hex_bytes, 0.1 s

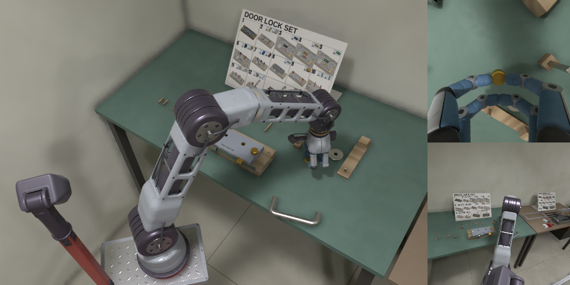R 221 1094 796, 0 100 0, -6 0 100, 18, tips 19 -17 130, 18 17 130, -18 6 128, -18 -5 128. Base. Camera 1143, -8 77 63, 100 10 0

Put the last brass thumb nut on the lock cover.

8D288377380480A67FF90800800800800800800800800800800800800800800800
